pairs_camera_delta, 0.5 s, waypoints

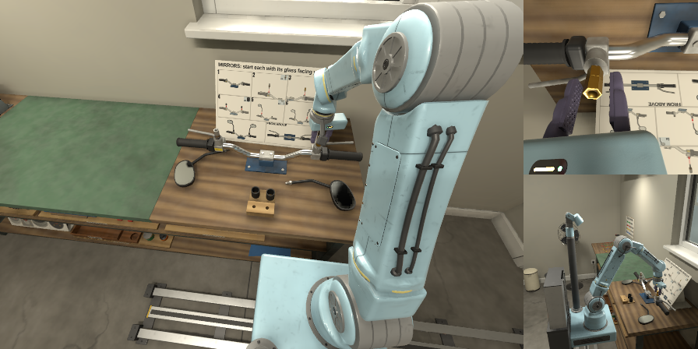R 174 -116 686, -1 58 82, -100 7 -6, 35. Base. Camera 648, 0 -58 -81

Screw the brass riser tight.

position x=+11 y=+12 z=-8 rotation rx=+0.5 ry=-36.0 rz=-50.4 | base forward=+0 left=+0 turn_left=+0.0
